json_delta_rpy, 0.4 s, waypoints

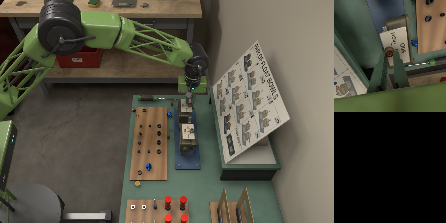R 1001 48 1019, -1 1 -100, -98 19 1, 14. Base. Camera 740 -722 1866, 14 65 -75, 98 -20 1

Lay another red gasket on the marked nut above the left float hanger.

{"arm": {"position": {"x": -0.3, "y": -1.0, "z": -2.0}, "rotation": {"roll": 0.0, "pitch": 0.1, "yaw": 0.0}, "grip": 0.18}, "base": {"forward": 0.1, "left": 0.0, "turn_left": 0.0}}
